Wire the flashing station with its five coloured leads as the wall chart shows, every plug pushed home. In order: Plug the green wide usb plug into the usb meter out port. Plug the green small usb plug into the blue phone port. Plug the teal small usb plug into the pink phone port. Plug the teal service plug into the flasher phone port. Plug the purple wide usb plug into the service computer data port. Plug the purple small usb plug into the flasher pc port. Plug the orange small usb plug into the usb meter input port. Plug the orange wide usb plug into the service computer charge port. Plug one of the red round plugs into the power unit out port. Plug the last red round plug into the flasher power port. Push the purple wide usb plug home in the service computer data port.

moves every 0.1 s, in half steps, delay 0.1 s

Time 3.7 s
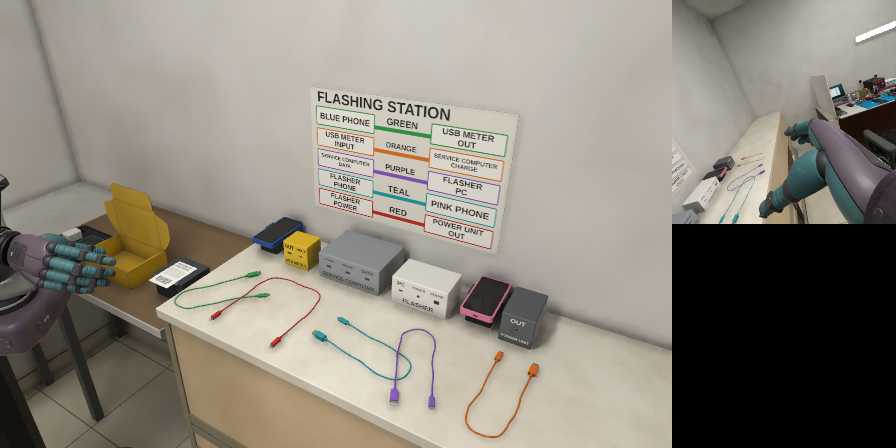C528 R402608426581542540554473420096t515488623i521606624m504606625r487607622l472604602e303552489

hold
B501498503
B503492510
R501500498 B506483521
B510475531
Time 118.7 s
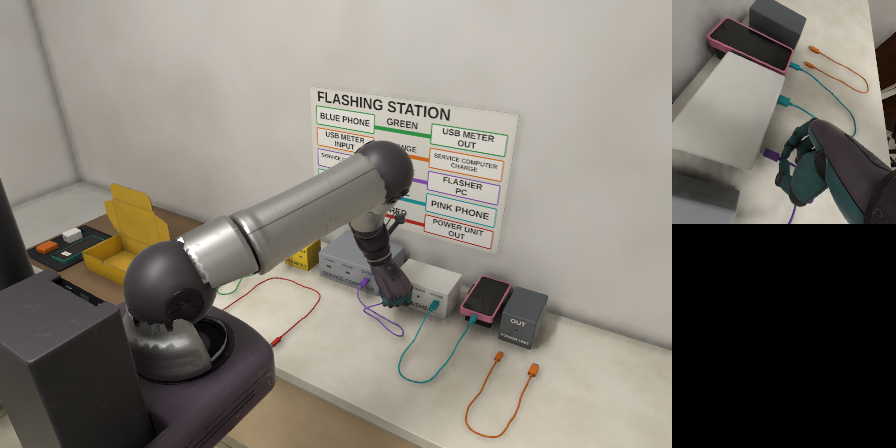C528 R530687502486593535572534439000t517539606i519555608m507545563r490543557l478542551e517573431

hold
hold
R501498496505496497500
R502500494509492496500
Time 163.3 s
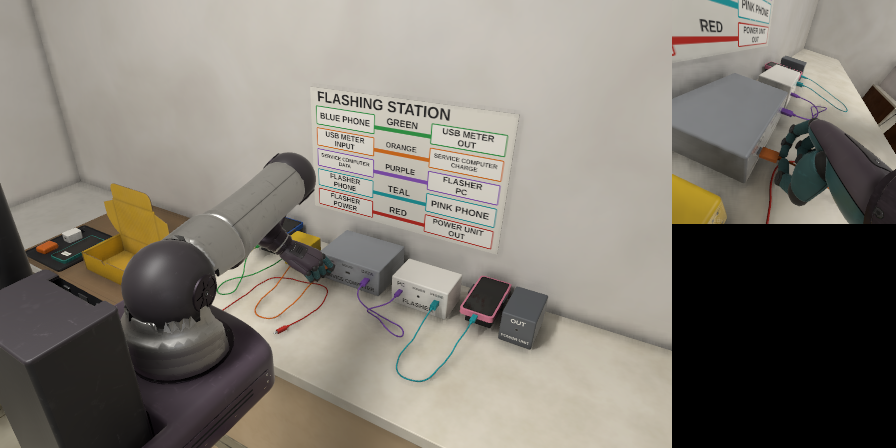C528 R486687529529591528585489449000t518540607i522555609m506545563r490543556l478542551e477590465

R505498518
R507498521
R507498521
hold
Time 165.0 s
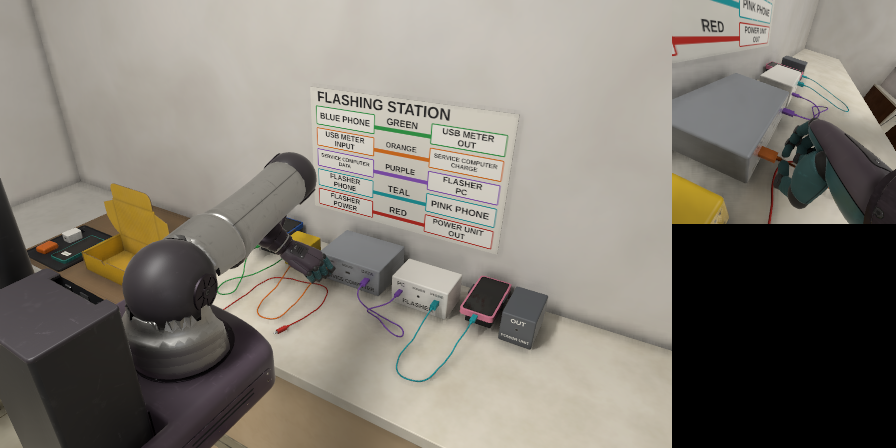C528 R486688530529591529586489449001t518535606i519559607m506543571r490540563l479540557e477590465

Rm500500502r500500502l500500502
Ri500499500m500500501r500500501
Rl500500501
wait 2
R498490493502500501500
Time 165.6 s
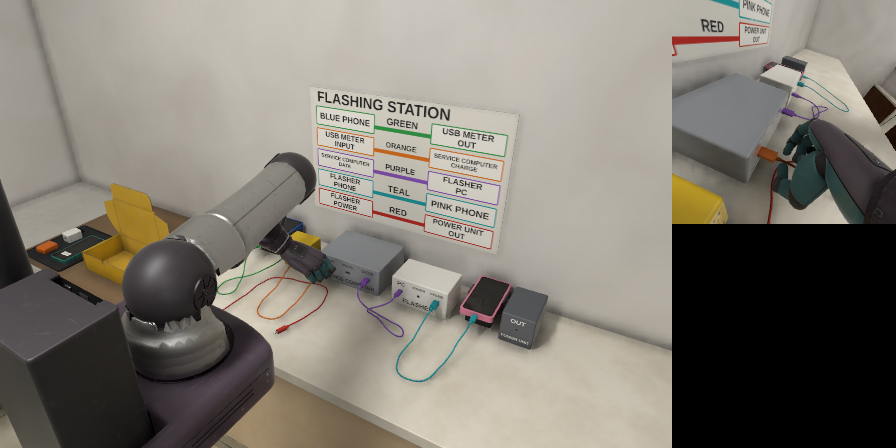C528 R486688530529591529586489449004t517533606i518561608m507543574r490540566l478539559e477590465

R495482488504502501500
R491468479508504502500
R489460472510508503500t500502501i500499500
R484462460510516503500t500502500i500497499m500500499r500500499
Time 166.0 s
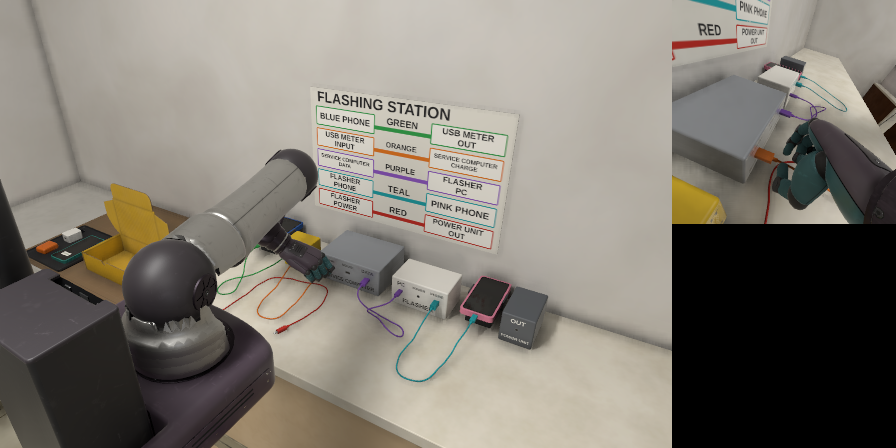C528 R485685529528591530585491448004t517533606i518561608m507543574r490540566l478539559e479587464

R480468451508526502500t500503501i500497500m500501500r500501500
R477476442503536503500t500502498i500497498m500500499r500500499
R474484437501544502500t500501500i500499500m500500501r500500501
R472492430501546502500t500501499i500497499m500500499r500500499
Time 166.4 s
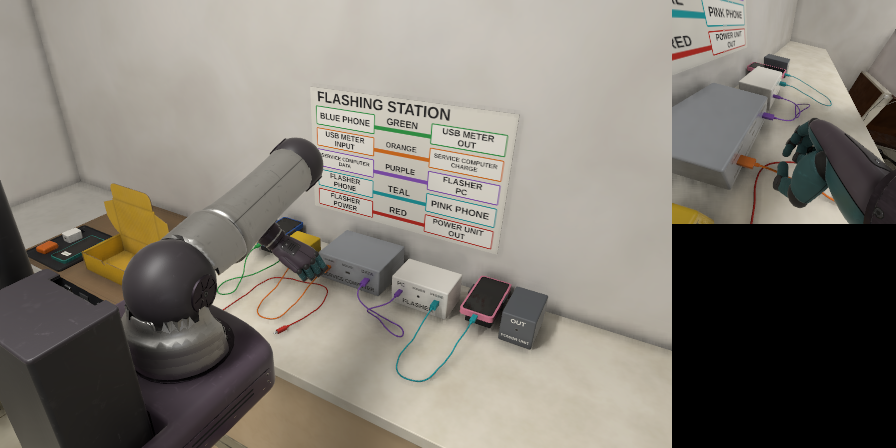C528 R482680521531590531578495437001t518536606i518559608m507543574r490540566l478539559e481582463

R470500427502546501500t501504498i501494498m500500497r500500497l501500498
R469504423500546500500t500500499i500499500m499500500r499500500l501500500
R467506423500546500500t500499501i500502501r500500501
R465508422500548500500m500500502
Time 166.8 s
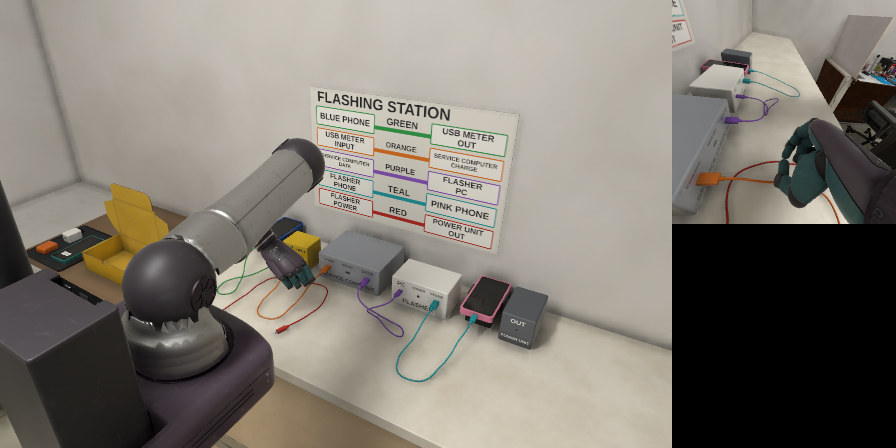C528 R478679511537590524561496421000t518538605i519555606m507543572r490540564l479539558e482583463

R466508420502548501500l500500501
R467508423502546501500
R470506427500546500500e524520490
R475506439500546500500
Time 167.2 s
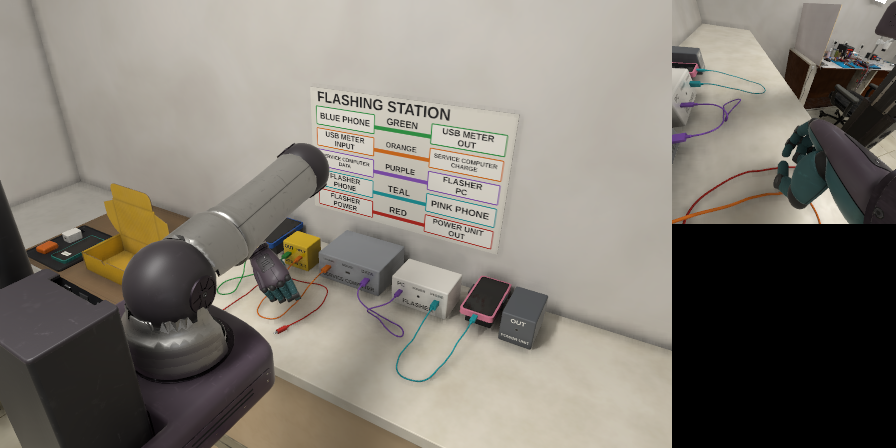C528 R472681496542590512534497406000t518536606i519558608m506543574r490540566l479539559e484585462

R482506453500546500500
R491504471502546501500
R496504484502546501500
R498502491502546501500
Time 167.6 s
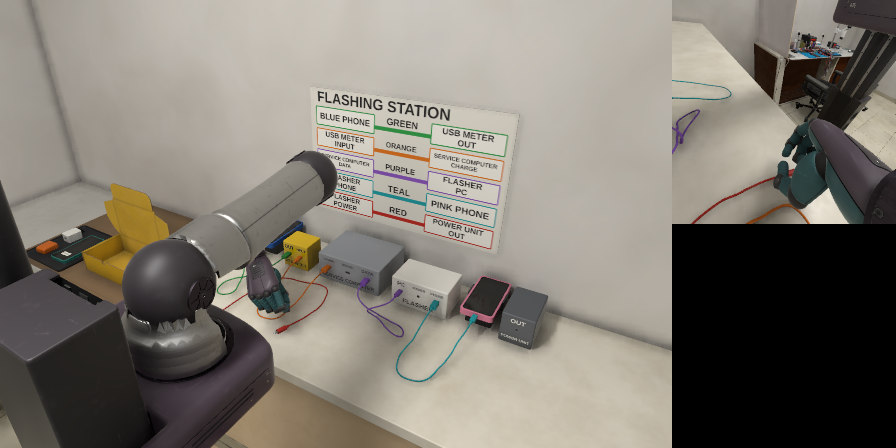C528 R468682488544590502511497401000t518536606i519558608m506543574r490540566l479539560e488588460

R500502494502546501500
R502502494502546501500
R502502494502546501500
R502502494500546500500
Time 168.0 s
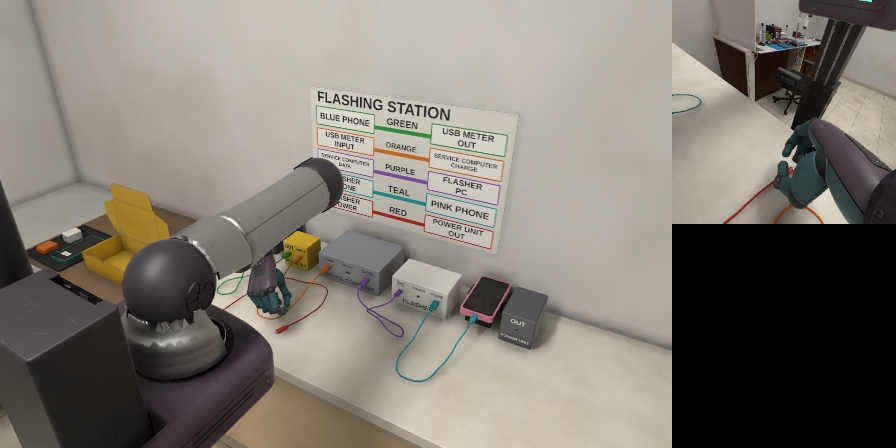C528 R468682486543590489480498402000t518536606i519558608m506543574r490540566l479539560e491591459

R502502494500546500500
R499502496500546500500
R500502494502546501500
R502502494502546499500
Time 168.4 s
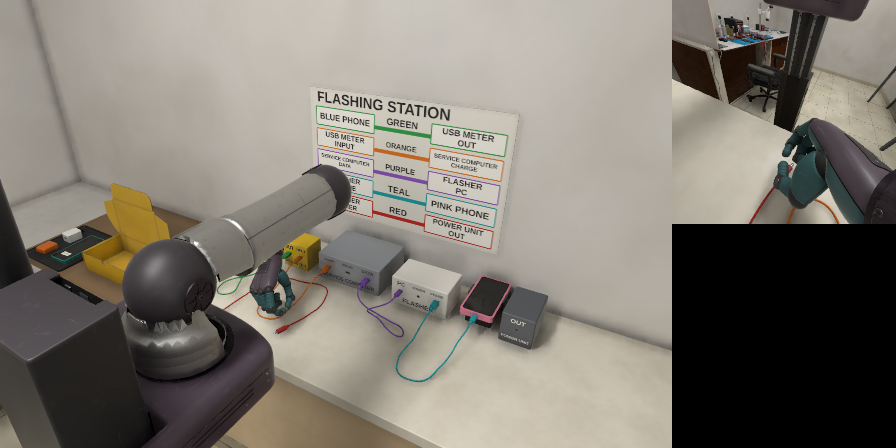C528 R468683485539590479457498410000t518536606i519558608m506543574r490540566l479539560e494593457

R502502494502546499500
R502502494502548499500
R502502494500548500500
R502502492500546500500
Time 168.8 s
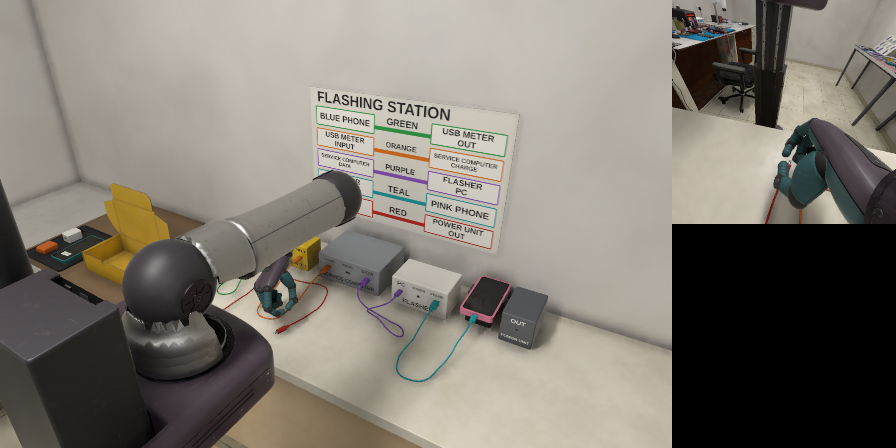C528 R468683484532590469432499427000t518536606i519558608m506543574r490540566l479539560e499595453

R502502492500546500500
R500502492502546501500
R502502494502546499500
R502502494501546498500
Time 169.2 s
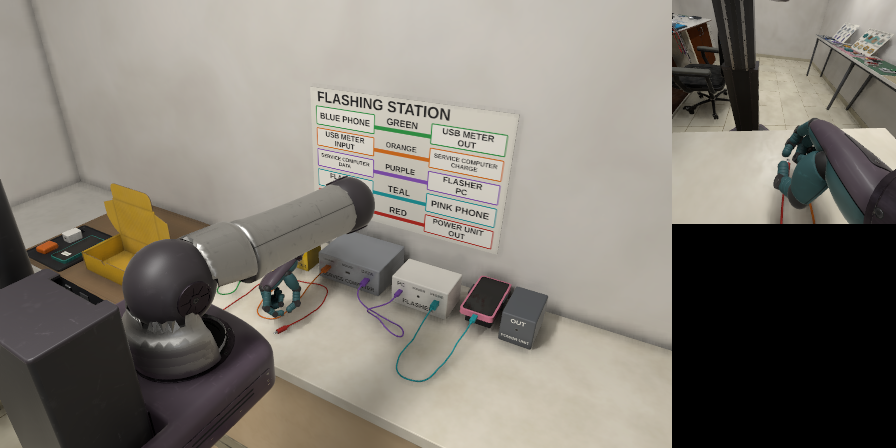C528 R467684483523589462414500448000t518536606i519558608m506543574r490540566l479539560e505596449

R502502494500546500500
R502502492500546500500
R502502492502546501500e542510453
R502502492501546498500e540508451
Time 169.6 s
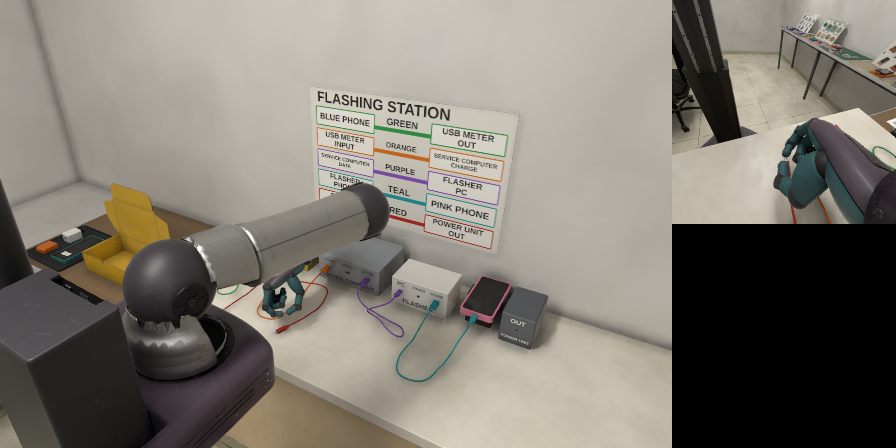C528 R467684483514589457405500470000t518536606i519558608m506543574r490540566l479539560e511596443

R502502492501546498500e539504450
R502500494500546500500e533498455
R502502494500546500500
R503504497500546500500
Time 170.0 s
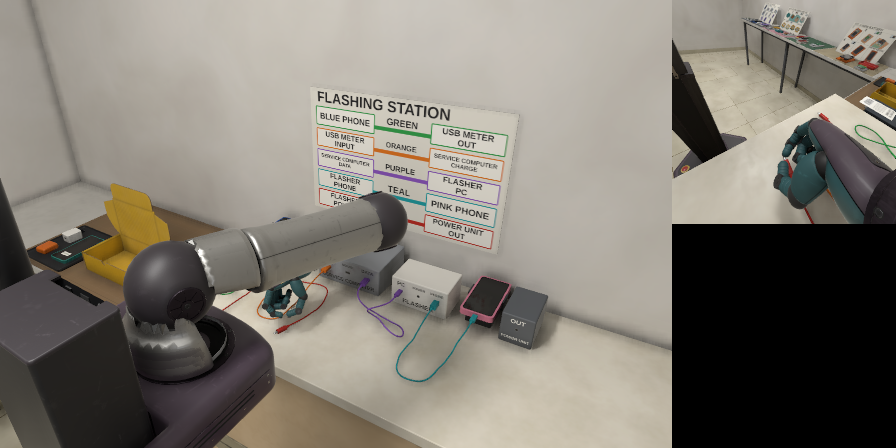C528 R467685481501589455400501500000t518536606i519558608m506543574r490540566l479539560e517597435

R504506499501546498500
R506508502501546498500
R507508504501548498500
R507508506500548500500
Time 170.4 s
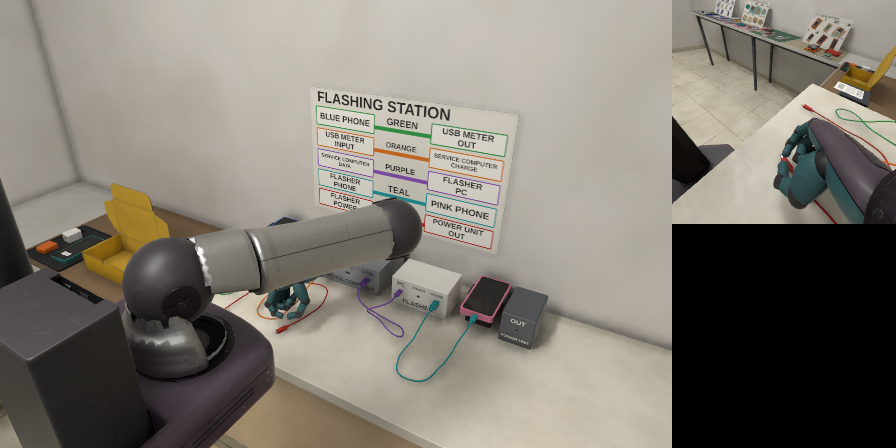C528 R467686482491589456403502524000t518536606i519558608m506543574r490540566l479539560e522596427

R509508507500546500500e524516451
R509508507502546501500e526522445
R507508506502546501500e523518446
R507508506500544500500e519506453
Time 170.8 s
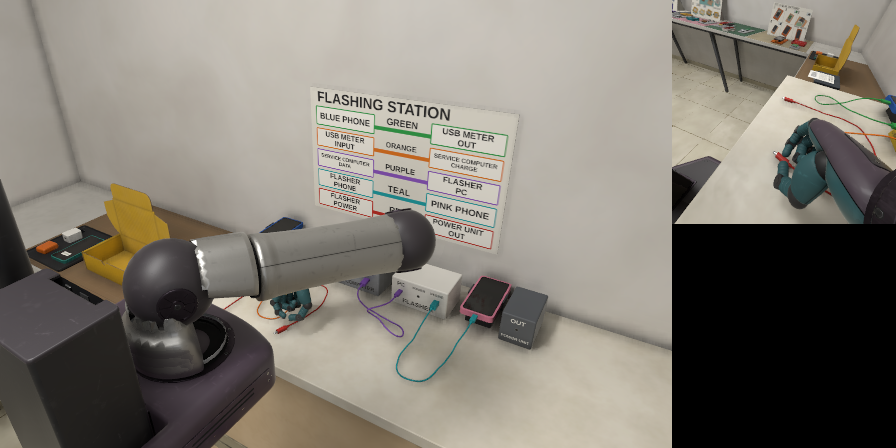C528 R468688483478589460415502552000t518536606i519558608m506543574r490540566l479539560e526598419

R507506506501542498500e514498462
R505508505501534498500
R501504502500524500500
R502502501500514500500
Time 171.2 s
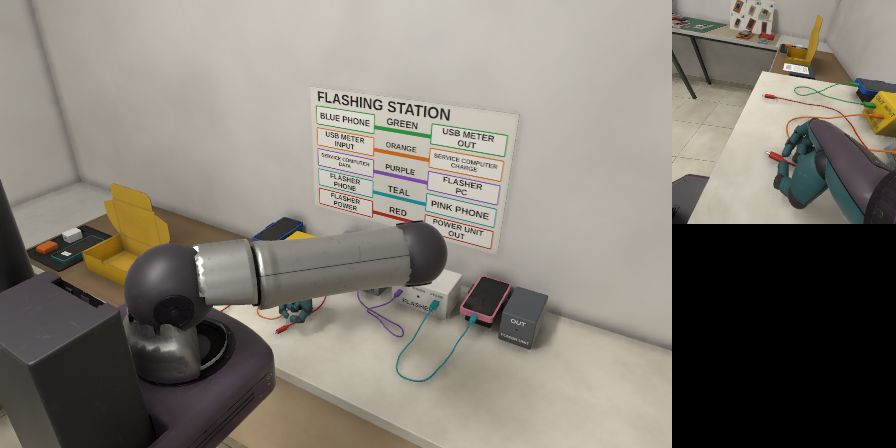C528 R469689485469589467430503572000t518536606i519558608m506543574r490540566l479539560e529598412

R500500500
hold
hold
hold
hold
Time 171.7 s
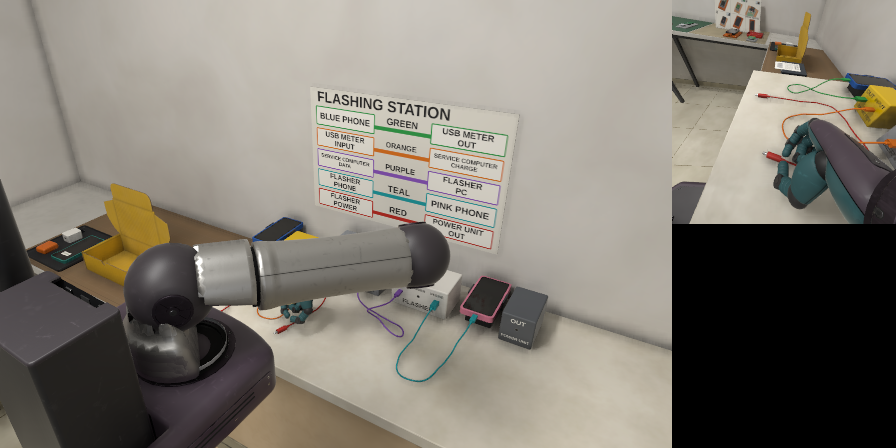C528 R469690485467589469435503576000t518536606i519558608m506543574r490540566l479539560e530598411

R498500499
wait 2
R496506501
R494514507
R490524512
R489532516
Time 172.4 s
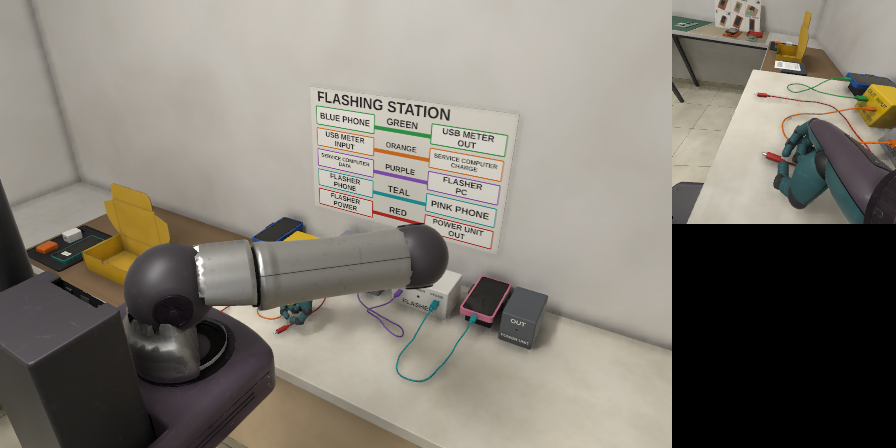C528 R469691486467589469435503576000t518536606i519558608m506543574r490540566l479539560e529599412

R490532512
R494530507
R496522501
R496514499
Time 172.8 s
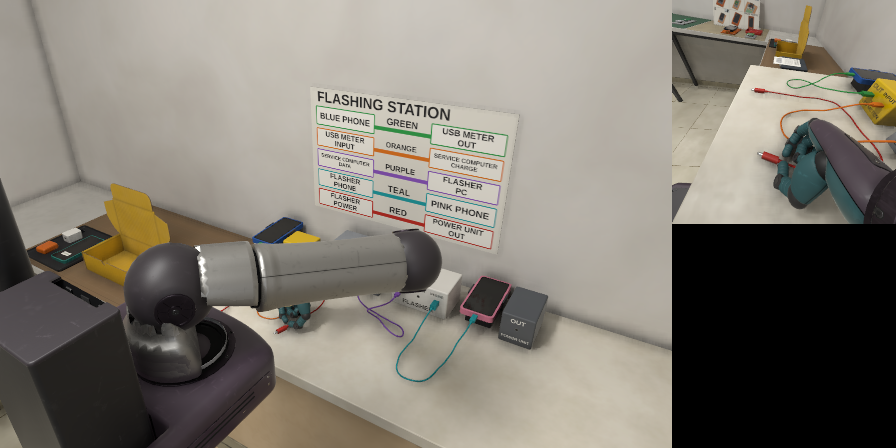C528 R467697488467589469435503576000t518536606i519558608m506543574r490540566l479539560e528603415

R497508495
R494504492
R492504492
R492506492i499501501
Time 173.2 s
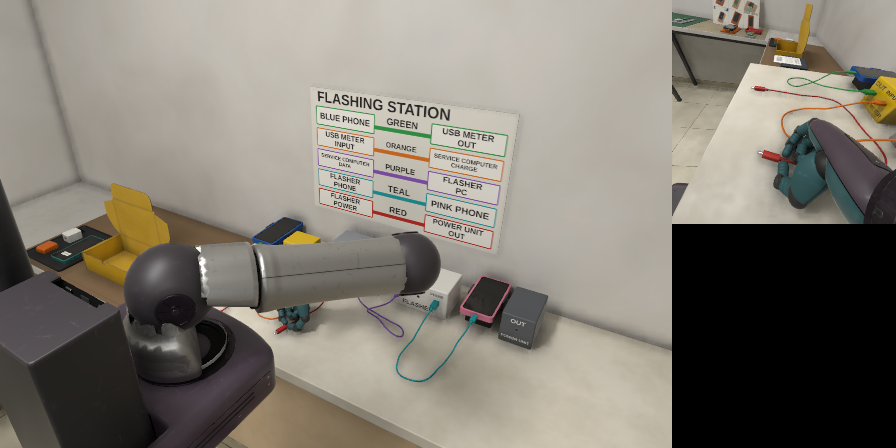C528 R467698488467589469435502576000t518536606i519557607m506543574r490540566l479539560e527604415

hold
hold
Rt500504501i500497502
hold
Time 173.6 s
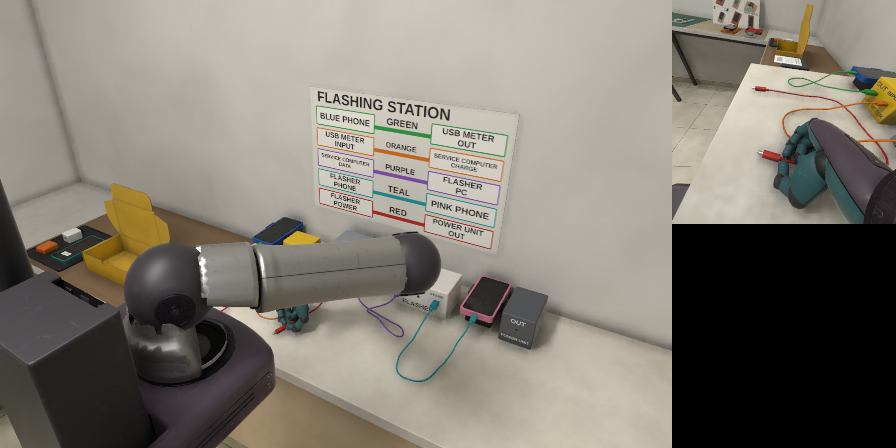C528 R466698488467589469435502576000t518536606i519557607m507543574r490540566l479539560e527604415

Ri500497501
R498506493t500501499i500499500
Rt500504497i501496498m500500498r500500498l500500498
Rt501508495i502492496m500500497r500500497
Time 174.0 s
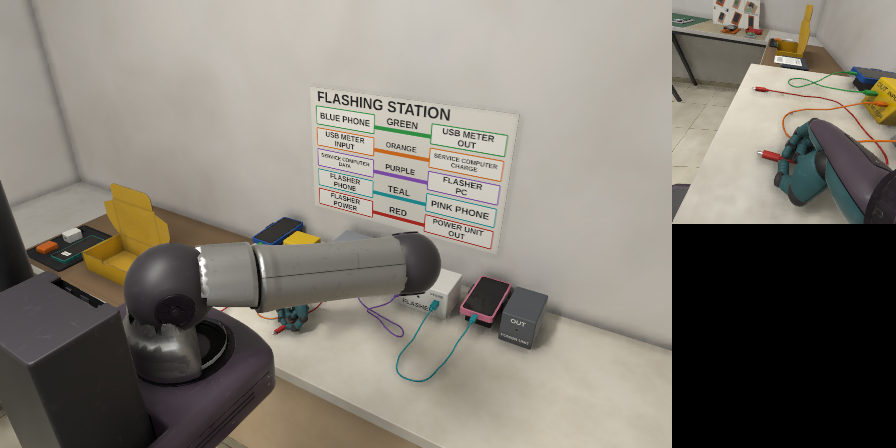C528 R466698488467589469435502576000t518539606i519555607m507543574r490540566l479539560e527604415

Rt501509495m500500497l501500497
R499500496t501508496m500500497r500500497
R497494495m500500497r500500497l501501498
R497486495m500500497l501500498
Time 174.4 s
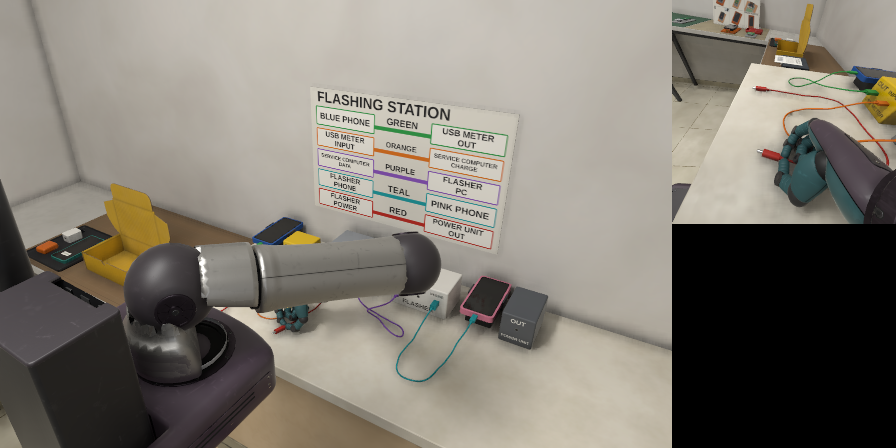C528 R466698488467589469435502576000t518539605i520554607m507543571r490540563l479539557e527604415

R499476498m500500497r500500497l500500498
R501470498t500504498i499496498m500500497l500500498
R499468498m500500497r500500497l500500498
R499472498r500501498l500501498
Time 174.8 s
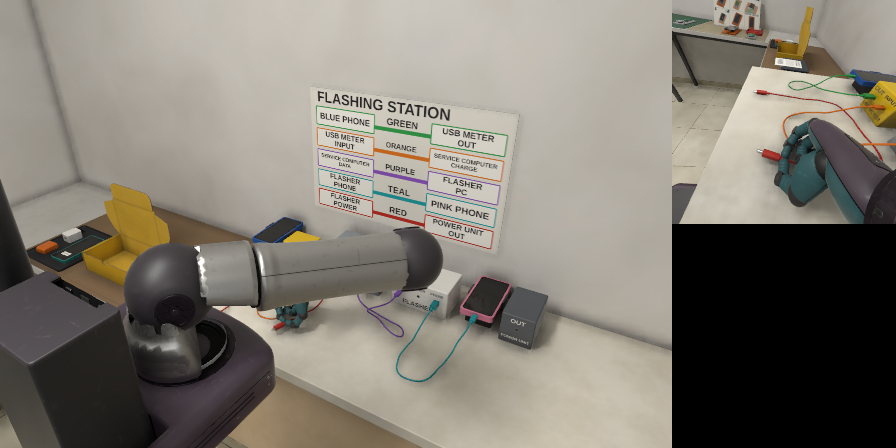C528 R466694487468589469435503576000t518539606i519554607m507543566r490540559l479540554e528602414

R500476500m500501498
R500484500l500501499
R499490498r499501499l500501499
hold
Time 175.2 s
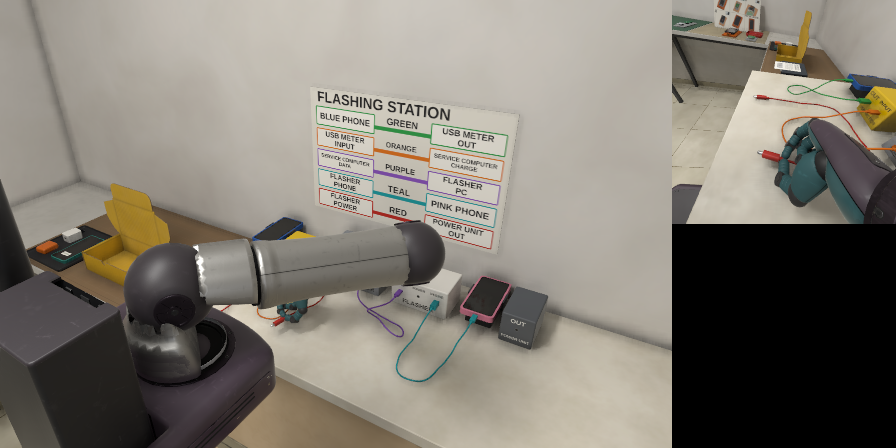C528 R466691488468589469435503576000t518539606i519554607m507544564r491541558l479541552e528599414

R499498498
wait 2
R502498494500494500500
R504498487500488500500
R508498477500476500500
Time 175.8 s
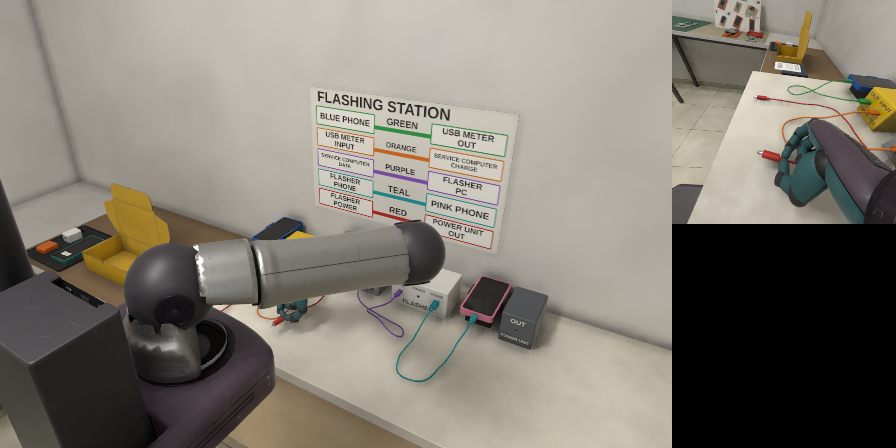C528 R466691487468589469434503575000t518539606i519554607m507544564r490542557l478541552e528599414

R513498468499468502500
R516496463499460502500
R520496458499456502500
R519496455500454500500
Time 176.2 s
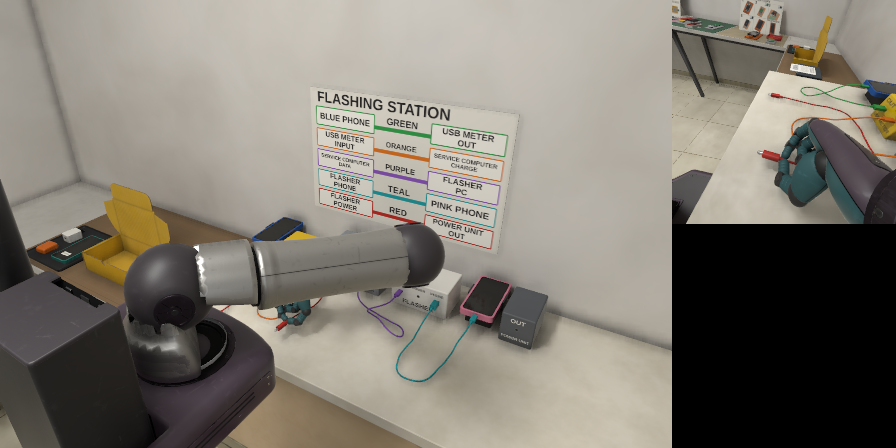C528 R468690483473589464423502564000t518539606i519554607m507544564r490542557l478541552e528600414

R519496455500452500500
R519496455500452500500r500501499
R520496456499452502500m500501499
R520496456499454502500
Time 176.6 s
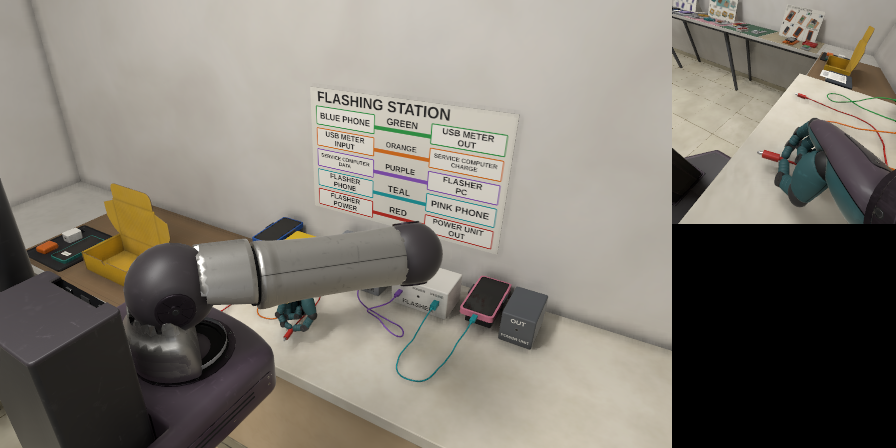C528 R472690475484589458408502540000t518539606i519554607m507544564r490542557l478541552e528600416

R519496455499454502500r500501500
R519496455499454502500
R519496455500452500500
R519496455500452500500m500500501
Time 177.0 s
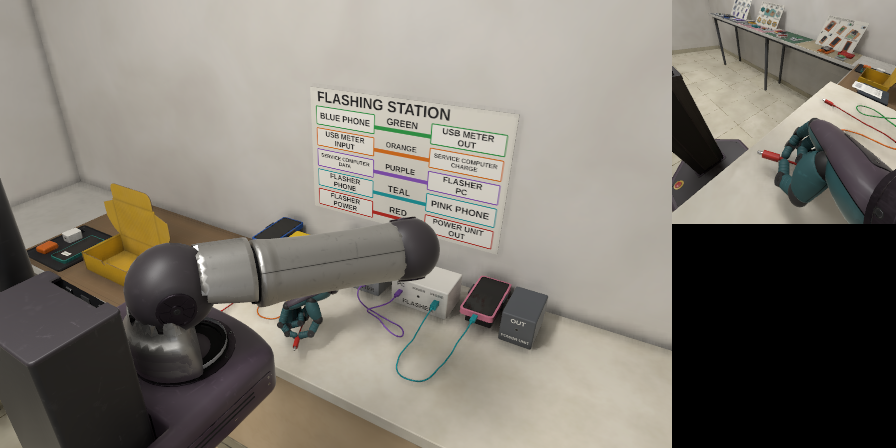C528 R476690469493589455401501517000t518539606i519554607m507545563r490543556l478541552e527599418

R519496455500452500500
R519496455498454501500
R523496454498454501500
R534498453498454501500
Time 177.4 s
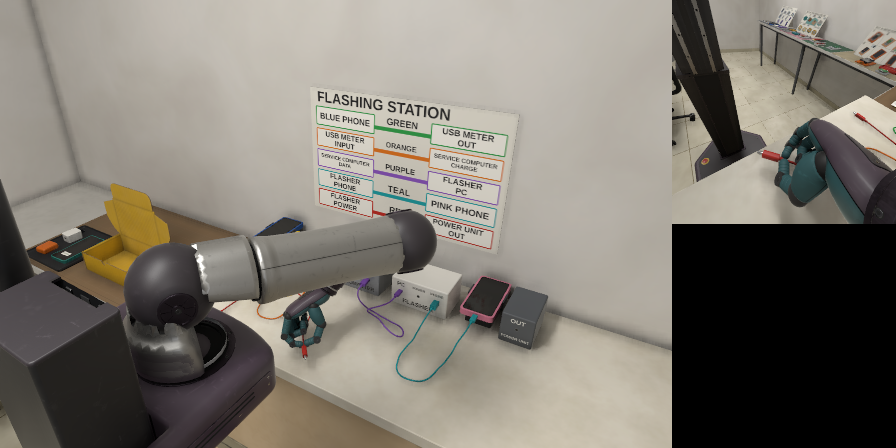C528 R480689460507589456401500486000t518539606i519554607m507545564r490543556l478541552e526597420

R546498453496454499500
R559498452494454498500
R569498453495454496500
R575498452493454496500
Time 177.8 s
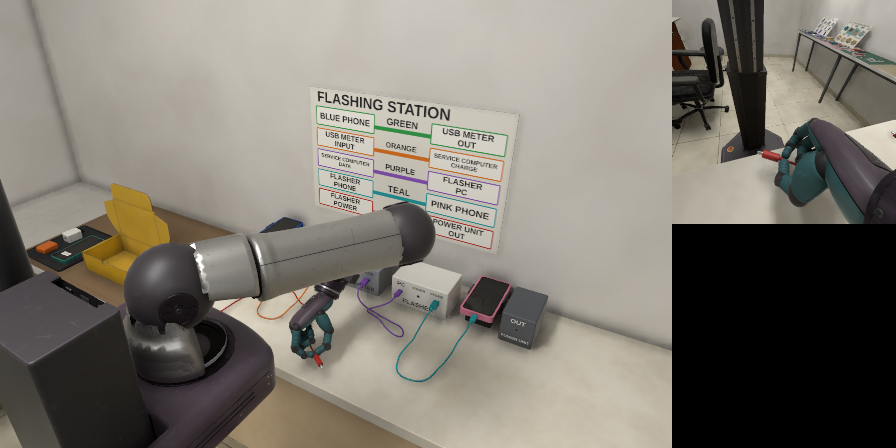C528 R486689454517589457407500463000t518539606i519554607m507545564r490543556l478541552e526594421

R578498451493454496500m500500499e504484495
R580498451493454496500t501506497i501495497
R578498451493454494500t501507497i501494497
R580498451495454495500t501508496i501493496r500500499
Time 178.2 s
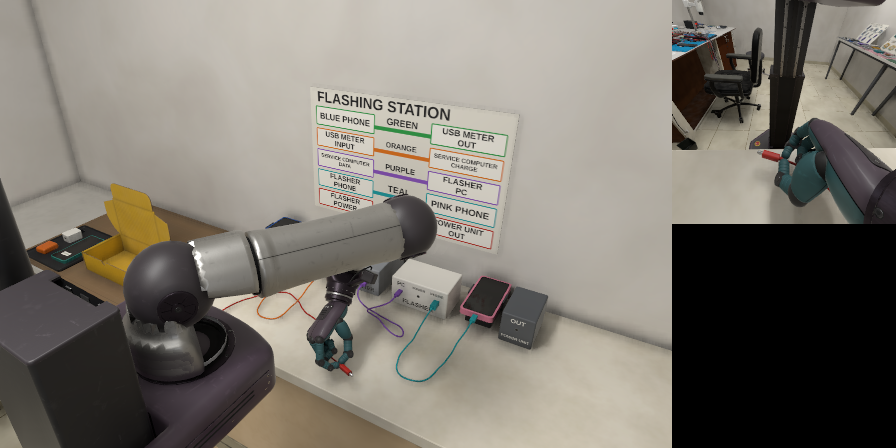C528 R501689445531587461423500436000t518539606i519554607m507545563r490543556l478541552e526591420

R578498451495454495500i502492496l500500499
R578498451495454495500t501509495i502491495
R578498451496454493500
R578498451496454493500e505472481
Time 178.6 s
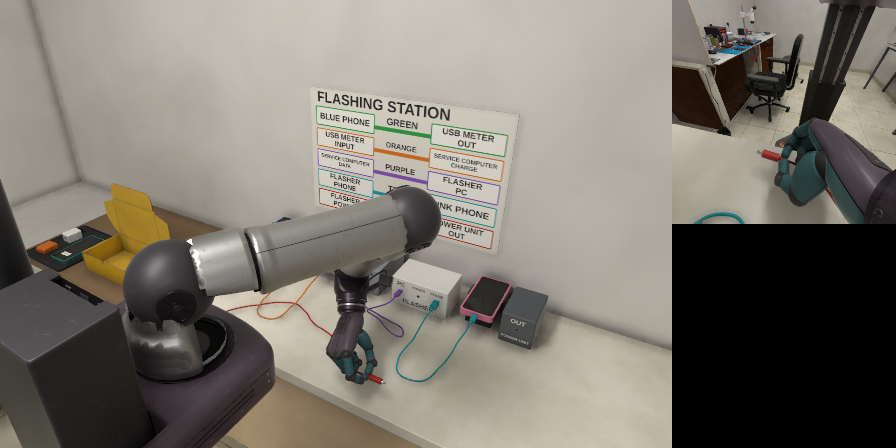C528 R515689437544585469443500418000t518539606i520554608m507545563r490543556l478541551e527586418

R580498451496454493500e506474477
R580498451498454493500e508474471
R580498451498454493500
R578498449498454493500
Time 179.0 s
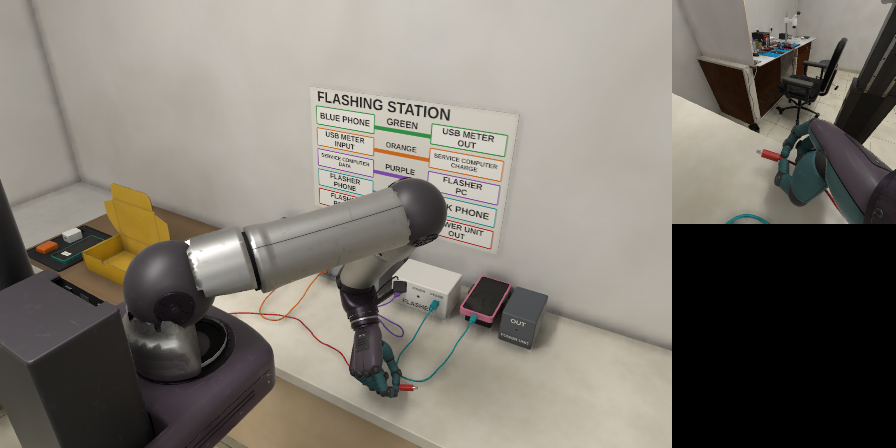C528 R528689430553582479464500407000t518539606i521554608m507545563r490543556l478541551e528581414

R578498451498454493500
R577494461500454494500
R575488475500454494500
R575478500502454494500
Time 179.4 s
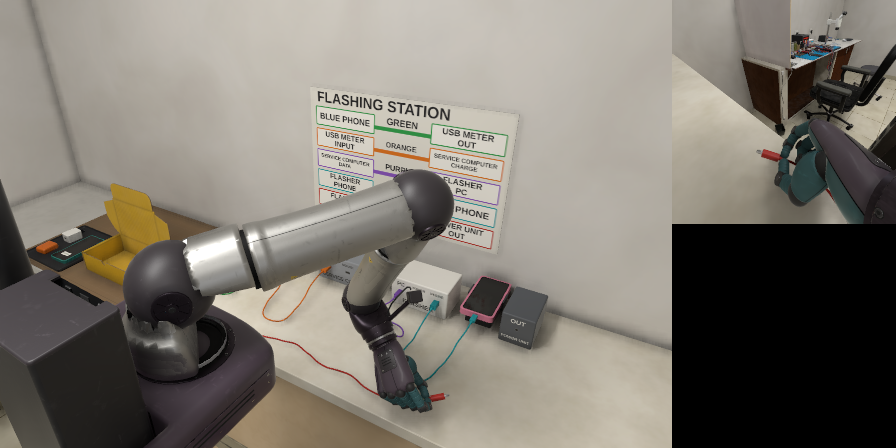C528 R544689422560580496494500400000t518539606i521554608m507545563r490543556l478541551e529576409

R572468524501452496500
R570464546501452496500
R569466558503454497500t501506497i500494497e492466492
R571472565503454497500t501507496i500493496e494476490
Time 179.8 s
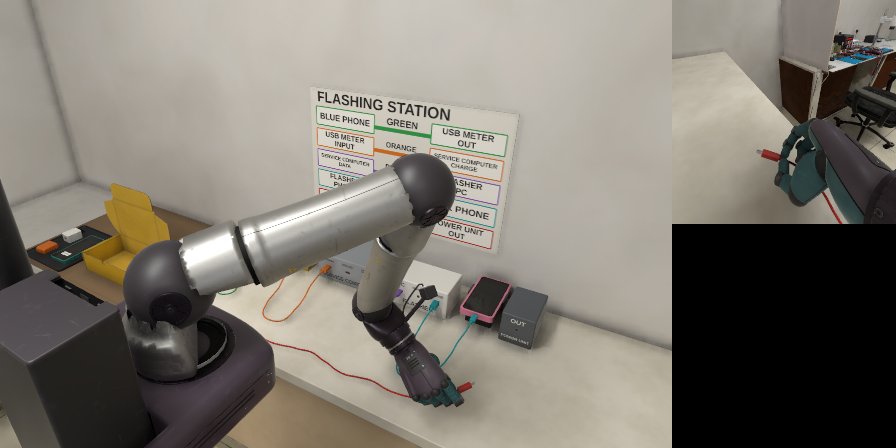C528 R555685424561578511518500402000t518539606i521554608m507545563r490543556l478541551e528568407

R571480565502454499500t501506497i500494497
R571486565502452499500t501508496i500493496
R571488565502452499500i500492495
R569490565502454499500t501509495i501491495
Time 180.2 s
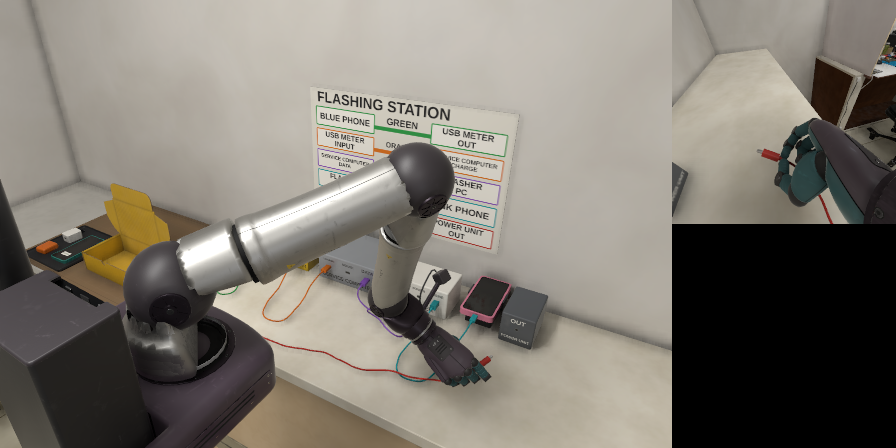C528 R569681438556577531547501412000t518539606i520554608m507545563r490543556l478541551e527565405

R568492562502454501500
R564504561496458505500
R559516556491460510500t501510495
R554528552486464515500
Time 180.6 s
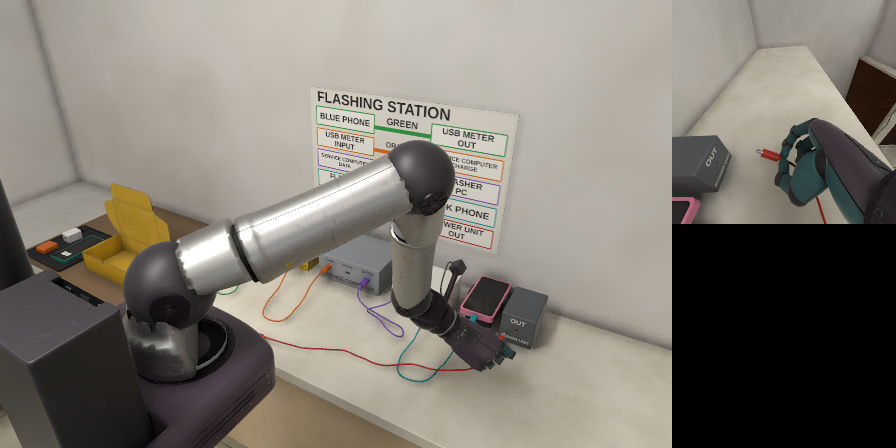C528 R581680449545577545569502428000t518539606i522554608m507545563r490543556l478541551e527564405

R547534548483470516500
R540532544486478515500
R531524540489486509500
R523514531495492505500
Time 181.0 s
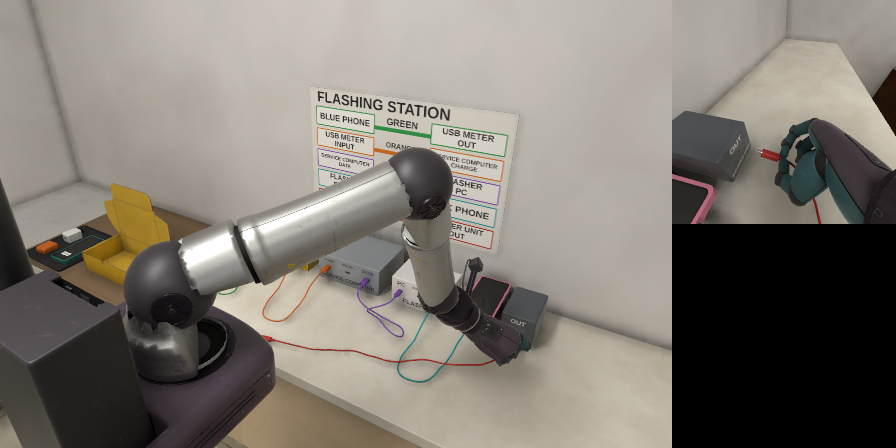C528 R589686458529585544581502441000t518540607i522554609m507545563r490543556l478541551e527568409

R513508520t501509495i499492495
R508502510t501506497i498494497
Rt500505497i498495497
Rl500500501
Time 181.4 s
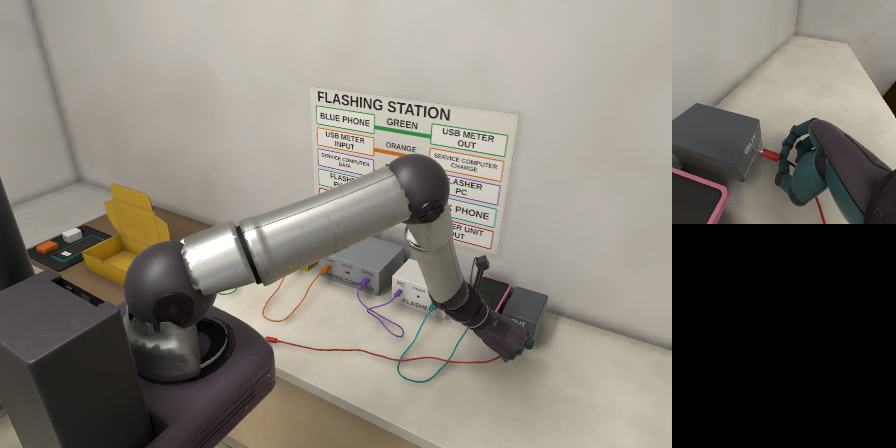C528 R592688462526586543583503444000t517540606i521554609m507545563r490543556l478541551e527571412

Rr500500501
Rm500500501
hold
R498498499498498501500
R500498500492496506500
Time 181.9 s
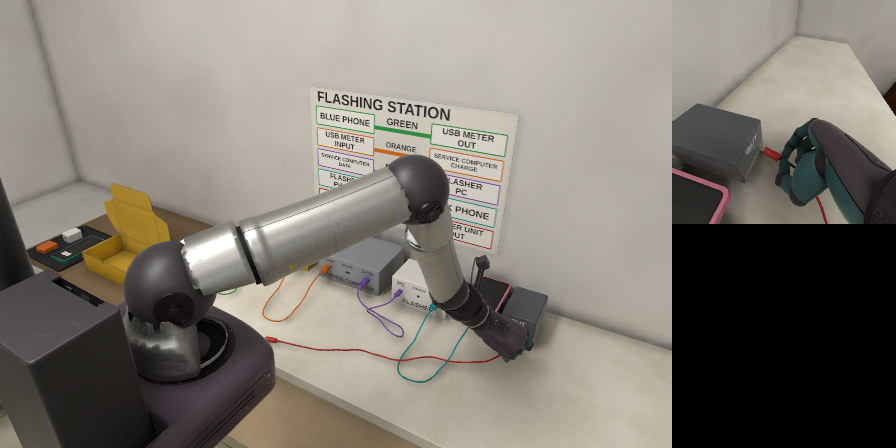C528 R592688463526586543583503444000t517539606i519554608m507545563r490543557l478541552e527572412

R501496502485492508500
R501496504482488512500
R501496504480486513500
R501496502480486511500
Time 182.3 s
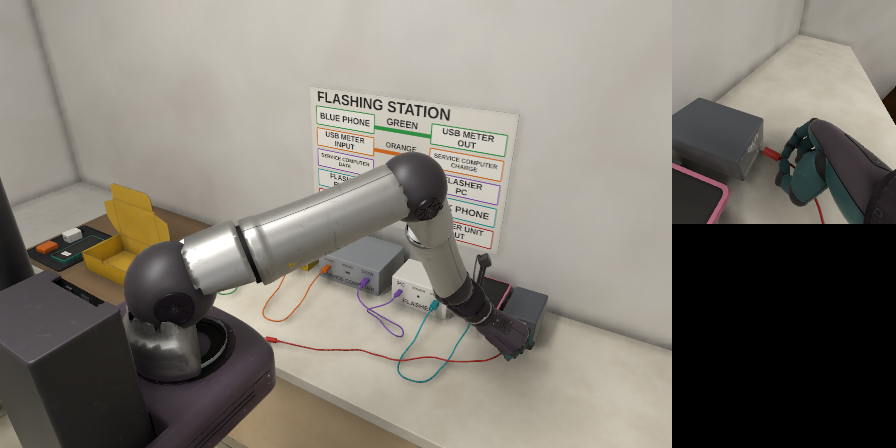C528 R592688463521590538585503447000t517539606i519554608m507545564r490543557l478542552e526571413

R501496502485490508500
R499496502490494506500
hold
hold
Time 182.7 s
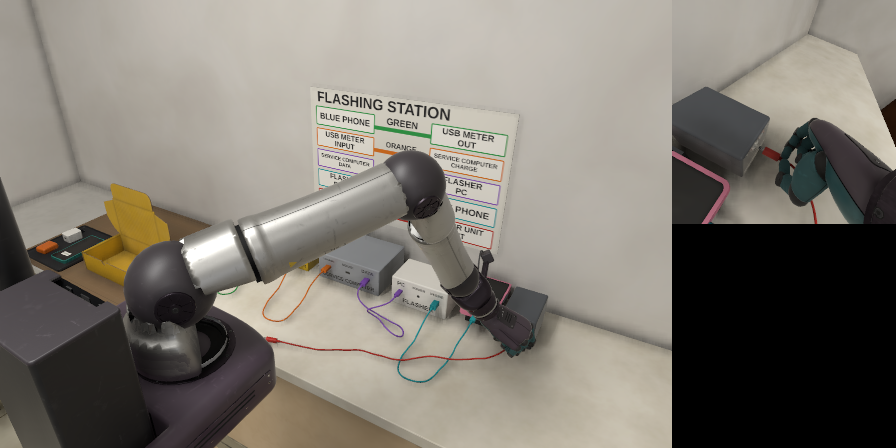C528 R593688463513594530588503453000t517539606i519554608m507545564r490543557l478542552e526571414

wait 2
R499500498
R501500498
R502500501
hold
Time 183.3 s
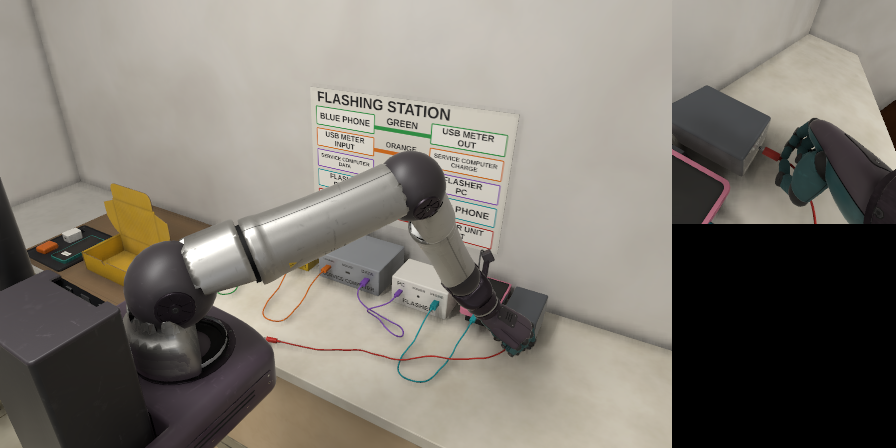C528 R593688463512595530588503453000t517539606i519554608m507545564r490543557l478542552e526571414

R501498504
R501498504
R500496506
R500496506
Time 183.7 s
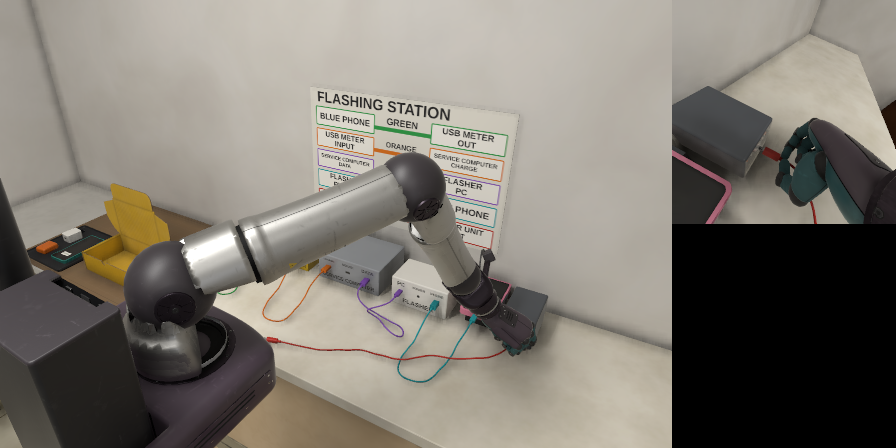C528 R593688464512595530588503453000t517539606i519554608m507545564r490543557l478542552e526572414

Rt502505497l501500500
Rt502506497i501494496
R499498502t502507496i501493496m500500499r500500499
Rt502508495i502492495
Rt502509495i502491495l500500499
Rt502510494i502490494
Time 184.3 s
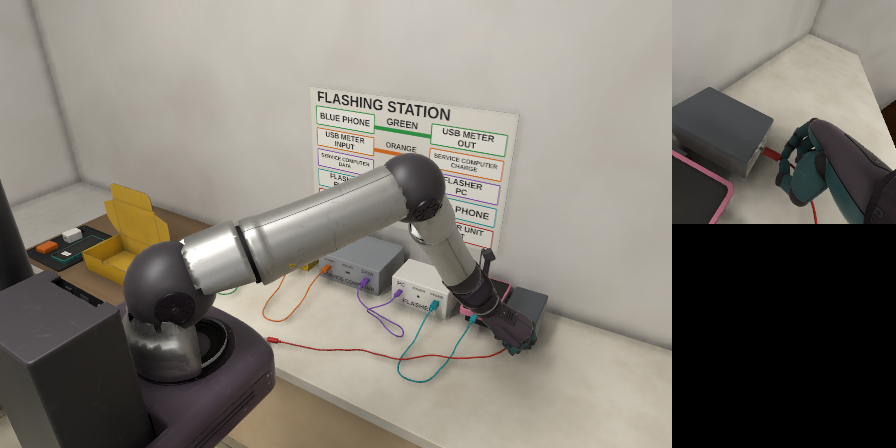C528 R593688464513595530588503453000t516539606i519554608m507545563r490543556l478542551e526572414

R499498504
R500496506
R499494510
R501494513
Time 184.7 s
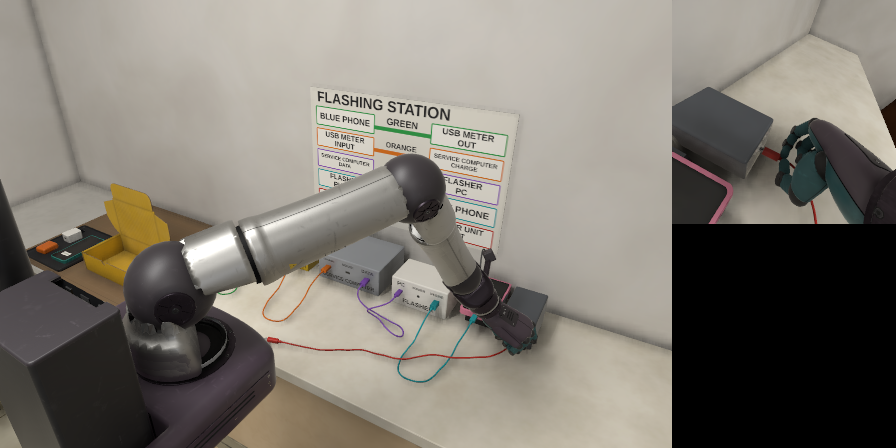C528 R594688464513595529588503453000t517539606i521554609m507545563r490543556l478542551e526572414

R500494515
R502494515
R504494516
R504496516
